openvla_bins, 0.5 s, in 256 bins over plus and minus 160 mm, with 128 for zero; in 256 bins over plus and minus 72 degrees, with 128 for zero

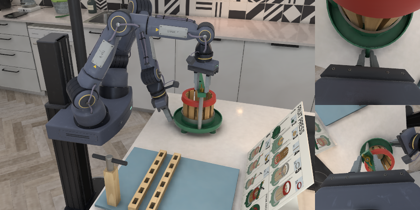R 177 -68 1256, 1 87 49, -82 -27 51, 35. L 56 58 1441, 38 82 44, -4 48 -87, 13. Base. Camera 789, -1 -87 -49

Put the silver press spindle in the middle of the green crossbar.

125 114 116 128 128 128 81 128 128 128 128 128 128 0 128 128 128
